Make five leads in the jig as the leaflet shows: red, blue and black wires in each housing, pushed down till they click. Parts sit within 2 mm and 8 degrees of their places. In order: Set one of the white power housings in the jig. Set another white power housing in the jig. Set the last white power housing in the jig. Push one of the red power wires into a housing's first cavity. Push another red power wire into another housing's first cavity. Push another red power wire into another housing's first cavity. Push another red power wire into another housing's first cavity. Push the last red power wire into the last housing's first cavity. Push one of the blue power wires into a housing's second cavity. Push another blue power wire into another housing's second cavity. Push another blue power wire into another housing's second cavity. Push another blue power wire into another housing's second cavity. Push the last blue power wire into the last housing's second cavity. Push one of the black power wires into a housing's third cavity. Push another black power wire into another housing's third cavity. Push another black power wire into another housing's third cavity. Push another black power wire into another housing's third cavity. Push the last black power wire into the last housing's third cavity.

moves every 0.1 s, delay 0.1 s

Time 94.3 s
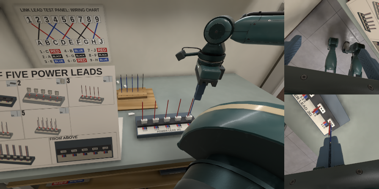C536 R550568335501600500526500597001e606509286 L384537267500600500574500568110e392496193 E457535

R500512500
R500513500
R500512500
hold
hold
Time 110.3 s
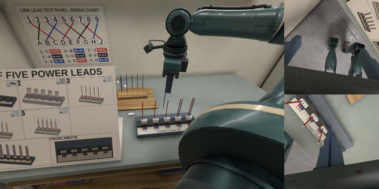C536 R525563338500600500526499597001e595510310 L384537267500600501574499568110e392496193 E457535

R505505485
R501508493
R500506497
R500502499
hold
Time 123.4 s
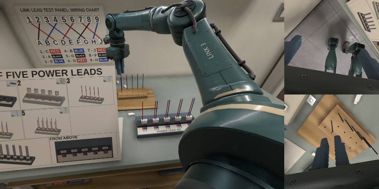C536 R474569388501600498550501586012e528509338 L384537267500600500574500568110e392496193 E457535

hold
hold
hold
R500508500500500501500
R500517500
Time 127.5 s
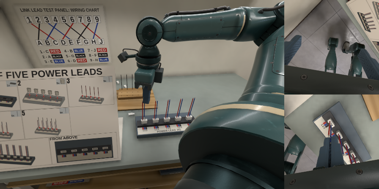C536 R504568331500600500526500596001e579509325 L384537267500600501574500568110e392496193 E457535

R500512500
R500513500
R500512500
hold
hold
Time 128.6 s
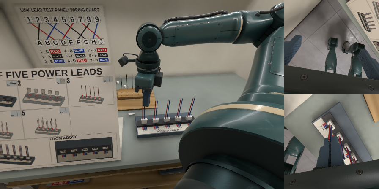C536 R504570331500600500526500596001e579509326 L384537267500600500574500568110e392496193 E457535

R500503500
R500505500500500500511
R500504500
hold
hold
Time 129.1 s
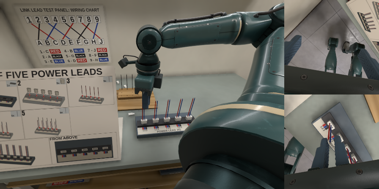C536 R504572331500600500526500596012e578510326 L384537267500600501574500568110e392496193 E457535

R500499500
R500491500
R500482501
R500473503
R500469509
R500476524
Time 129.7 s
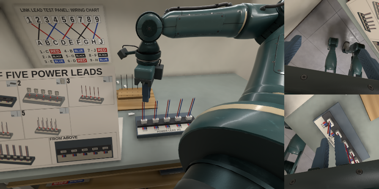C535 R504560334500600500526500596012e579506324 L384537267500600501574500568110e392496193 E457535

R500489540
R500500550
R500506553
R500508554
R500508554500500501500
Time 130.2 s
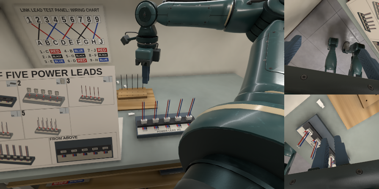C536 R504560358500600499526501596012e572506328 L384537267500600501574500568110e392496193 E457535

R499508554
R499508554
R499509554
R499509552
R499510545
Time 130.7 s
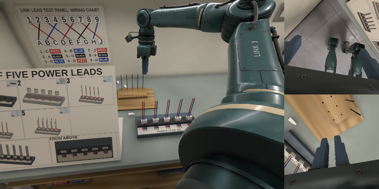C536 R504564387499600498526502596012e558507335 L384537267500600501574500568110e392496193 E457535

R499510537
R499510524
R499510512
R500506504
R500502501
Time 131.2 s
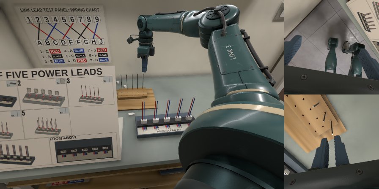C536 R504569398499600499526502596012e549511339 L384537267500600501574500568110e392496193 E457535

hold
hold
R500505500
R500510500499500500500
R500515500
R500517500
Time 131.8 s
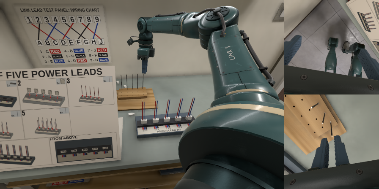C536 R504573398499600498526502596012e549512339 L384537267500600500574500568110e392496193 E457535

R500514500
R500509500
R500504500
hold
R500500500
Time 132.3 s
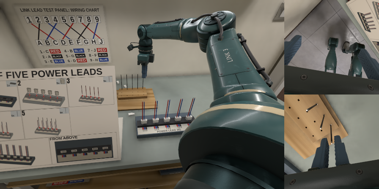C536 R504577398499600498526502596012e550514340 L384537267500600500574500568110e392496193 E457535

R500500500500500500488
hold
hold
hold
hold
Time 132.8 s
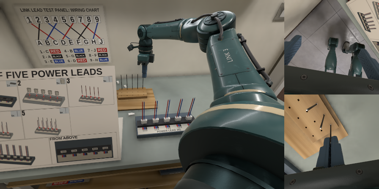C536 R504578398499600498526502596001e550514340 L384537267500600501574500568110e392496193 E457535

Re498496499
Re496492497
R500498500
R500490500e496492497
R501481500500500500500
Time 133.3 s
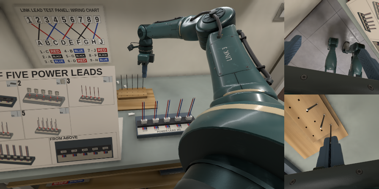C536 R504576398499600498526502596001e548511339 L384537267500600500574500568110e392496193 E457535

R503475496
R509474490
R520481477
R530489465
R535495459
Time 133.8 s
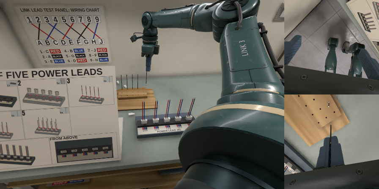C536 R514565387499600498526502596001e561506333 L384537267500600500574499568110e392496193 E457535

R536498457500500499500e554504476
R535499457e551511475
R534499459500500499500e548522478
R530500465e540528482
R524500471e530526485
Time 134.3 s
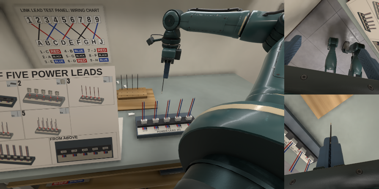C536 R529564367499600499526501596001e588515321 L384537267500600501574499568110e392496193 E457535

R521500473500500499500e524513481
R525499469e522491468
R531499463e524480454
R533499460
R532499460500500499500
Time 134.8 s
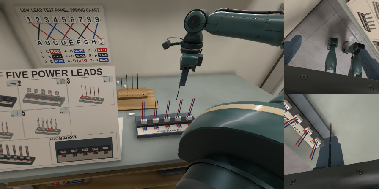C536 R546563347500600500526500597001e602512301 L384537267500600500574499568110e392496193 E457535

R525499465
R516500472
R508503481
R502507490
R499507496
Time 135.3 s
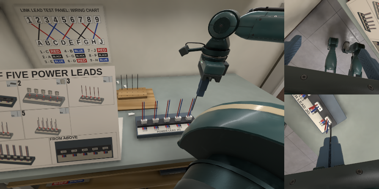C536 R551565336500600500526500597001e607511285 L384537267500600500574500568110e392496193 E457535

hold
hold
hold
R500502500
R500504500500500499500
R500506500
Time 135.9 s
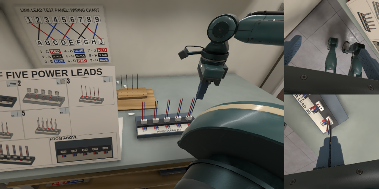C536 R551566336501600500526500597001e607511285 L384537267500600501574500568110e392496193 E457535

R499508500
R500510500
R500511500
R500512500
R500512500
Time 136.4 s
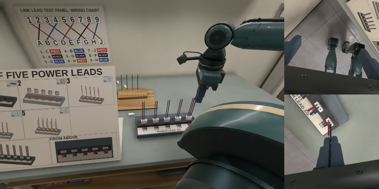C535 R551571336501600500526499597001e607511286 L384537267500600501574499568110e392496193 E457535

R500510501
R500506500499500500500
R500501500
R500496500
R500495500
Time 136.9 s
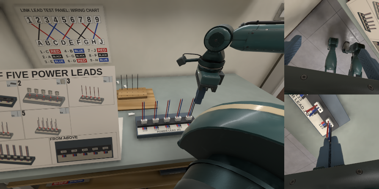C536 R551571335501600499526500597001e607511286 L384537267500600500574500568110e392496193 E457535

hold
hold
hold
R500503500
R500505500500500500511
R500504500
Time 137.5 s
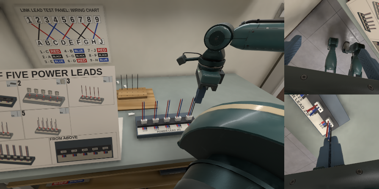C536 R551571336501600499526500597007e607511286 L384537267500600500574500568110e392496193 E457535

hold
hold
R500499500
R500492500
R500483501
R499474502
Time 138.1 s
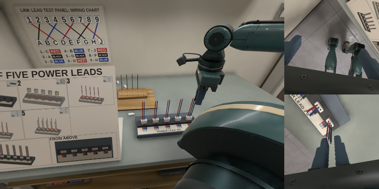C536 R551569336501600500526500597012e607511286 L384537267500600500574500568110e392496193 E457535

R495469505
R485475516
R475485527e485497539
R468496535e479500548
R466502538500500501500e476504549
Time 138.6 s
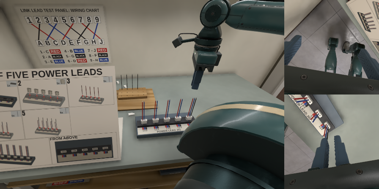C536 R541557346502600499526500597012e600509301 L384537267500600501574500568110e392496193 E457535

R467504537e475509546
R469504535e473503538
R470504534e471494529
R469504533e467485523
R468504535501500501500
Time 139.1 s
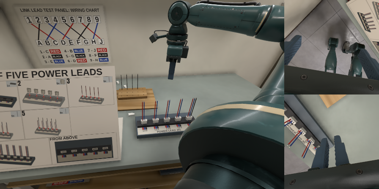C536 R526559364501600499526501596012e584508321 L384537267500600501574500568110e392496193 E457535

R466504537
R464504539
R464504539
R464505539501500501500
R465506537
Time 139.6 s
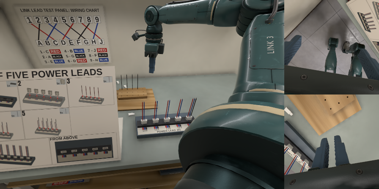C536 R506562386500600499527501596012e558502332 L384537267500600501574500568110e392496193 E457535

R470509532
R478514524502499501500
R487516515
R495514507
R498509502
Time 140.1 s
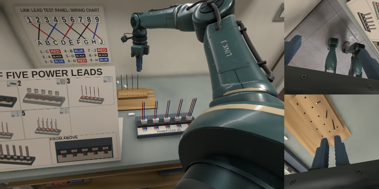C536 R496569397499600500526500597012e543507338 L384537267500600501574500568110e392496193 E457535

R500504500
hold
R500500500
hold
R500501501499500500500
R501503503498500500500
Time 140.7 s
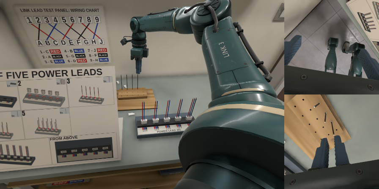C536 R496570397499600500526500597012e543508338 L384537267500600501574500568110e392496193 E457535

R501507503498500500500
R500512501
R499515500
R500515500
R500511500
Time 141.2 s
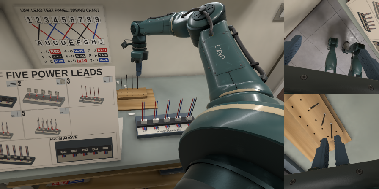C536 R496576398499600498526502597012e542511339 L384537267500600501574500568110e392496193 E457535

hold
hold
R500500500500500500488
hold
hold
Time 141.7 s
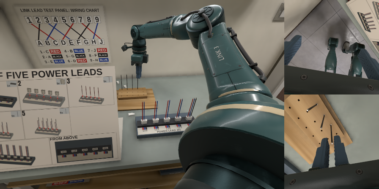C536 R496578398499600498526502597003e542511340 L384537267500600501574500568110e392496193 E457535

hold
R500499500
R500492500
R501483500
R503476498
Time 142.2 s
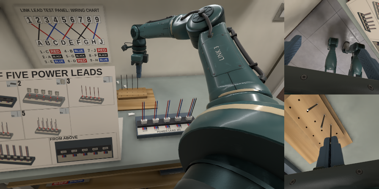C536 R496575398499600498526502597001e542510339 L384537267500600500574500568110e392496193 E457535

R506474493
R516479480e525483488
R526487467
R532494459
R533497456500500499500
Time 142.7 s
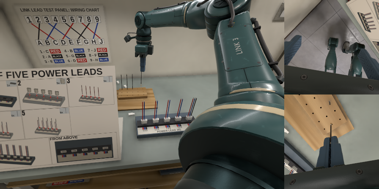C536 R505565387499600499526502597001e559503332 L384537267500600500574499568110e392496193 E457535

R533499455
R533499454
R533499456e549519478
R533500457e546531481
R529500462500500499500e539537485
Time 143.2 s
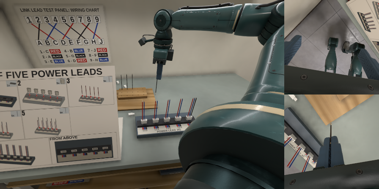C536 R522564363499600499526501597001e587512320 L384537267500600500574499568110e392496193 E457535

R523500468e528523483
R521499470e520499475
R524499467e520486464
R526499464500501499500e521484457
R521500467
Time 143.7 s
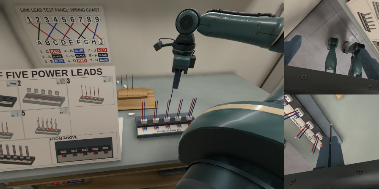C536 R536563343500600500526500596001e601514304 L384537267500600500574500568110e392496193 E457535

R513500474499500499500
R505504484
R501508492
R500507497
hold
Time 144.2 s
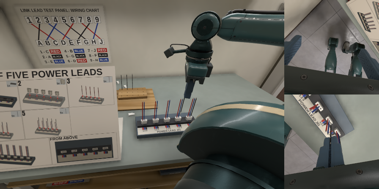C536 R540565335501600499526500596001e604513296 L384537267500600500574500568110e392496193 E457535

hold
R500502500
R500504500
R499506500
R499508500
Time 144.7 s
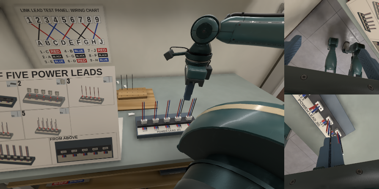C536 R540567335501600499526501596001e604513296 L384537267500600501574500568110e392496193 E457535

R500510500
R500511500
R500513500
R500512500
R500509500
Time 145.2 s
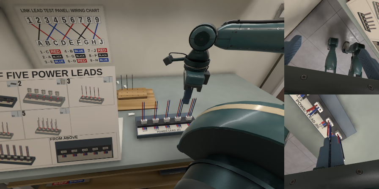C535 R540572335501600500526500596001e604513297 L384537267500600501574499568110e392496193 E457535

hold
R500501500
R500496500
R500496500
hold
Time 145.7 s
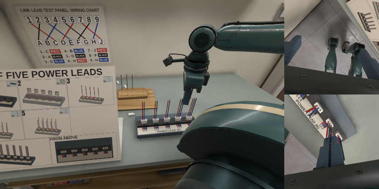C536 R540571334501600499526501596001e604513297 L384537267500600500574500568110e392496193 E457535

R500499500
hold
hold
R500502500
R500505500501500500511
R500504500
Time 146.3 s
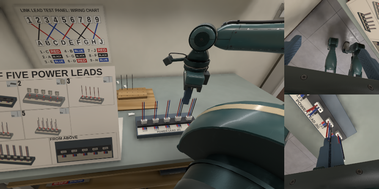C536 R540572334501600500526500596009e604513297 L384537267500600500574500568110e392496193 E457535

R501501500500500500500
R500500500
R500499500
R500491500
R500482500
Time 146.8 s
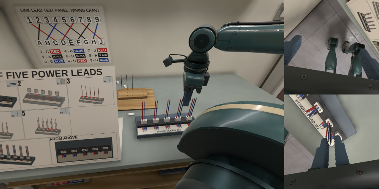C536 R540570334501600500526500596012e604513296 L384537267500600500574500568110e392496193 E457535

R497472501
R492466504
R479476511
R467490519e476498540
R465501528e471493538
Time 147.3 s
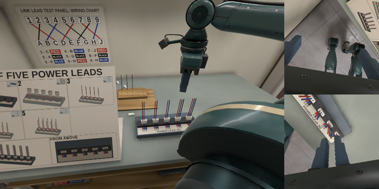C536 R531558339501600500526500596012e598512307 L384537267500600501574500568110e392496193 E457535

R468505532e469484529
R469506537500500501500e465476522
R468507542
R466508545
R467508546
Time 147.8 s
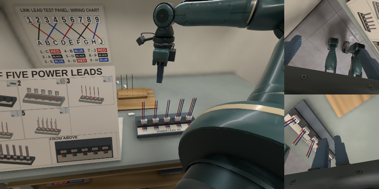C536 R512561362501600499527501596012e578501321 L384537267500600501574500568110e392496193 E457535

R468507546
R468507547501500501500
R467507547
R468507546
R471508542502500501500
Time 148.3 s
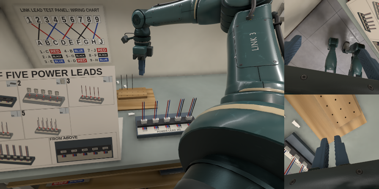C536 R497565385501600499527501596012e550501333 L384537267500600501574500568110e392496193 E457535

R475509536e462521517
R483510526e474521513
R491511515
R496507506
hold
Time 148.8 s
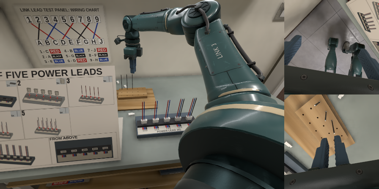C536 R489570396500600500527500596012e538509339 L384537267500600501574500568110e392496193 E457535

hold
R500501501500500501500
R501502502499500501500
R501505503498500501500
R500511502498500500500
R500515501
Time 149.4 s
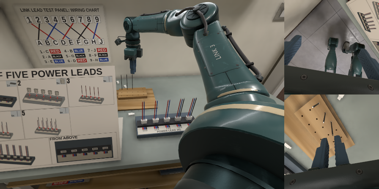C536 R489571397499600498527502596012e537511340 L384537267500600501574500568110e392496193 E457535

R500515500
R500513500
R500507500
hold
hold
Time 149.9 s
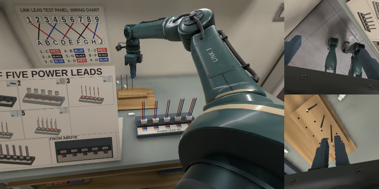C536 R489577397499600498527502596012e537513340 L384537267500600500574500568110e392496193 E457535

R500500500500500500488
hold
hold
hold
R500498500
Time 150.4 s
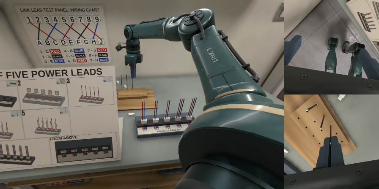C536 R489577397499600498527502596001e537513340 L384537267500600500574500568110e392496193 E457535

R500491500
R500483500
R502476498
R506474492
R515480479
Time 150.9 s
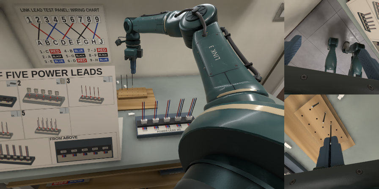C536 R490568396499600498527502596001e539509339 L384537267500600500574500568110e392496193 E457535

R524488466
R529494458
R530497455500500499500
R531499454
R531499454500500499500e549507482
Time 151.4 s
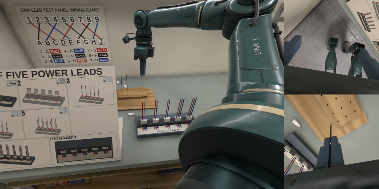C536 R506564371499600499527501596001e566505330 L384537267500600500574499568110e392496193 E457535

R531499455e547513482
R531499454
R531500454
R530500457500500499500
R521500469
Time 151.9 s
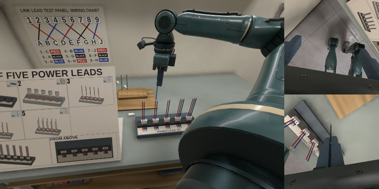C536 R521564350499600500527500596001e590521322 L384537267500600500574499568110e392496193 E457535

R512500482
R508500488
R507500489499500499500
R507500489
R504500489500498499500e504498495
